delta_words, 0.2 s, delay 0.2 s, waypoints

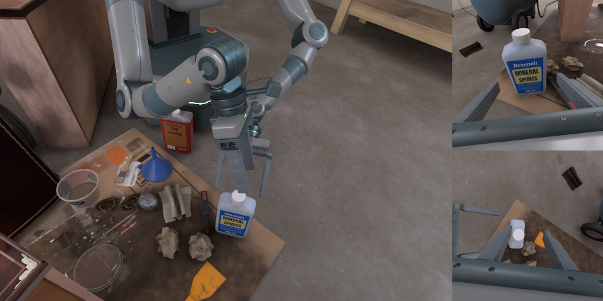R 83 444 323, 29 92 -27, -27 -19 -94, 70. L 92 620 400, -15 50 -85, -98 0 18, 128. Camera 748, 6 74 67, 100 -8 0

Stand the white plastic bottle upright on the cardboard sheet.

R up 1 near 1 tipaway 0 L right 0 cw 1 open 1
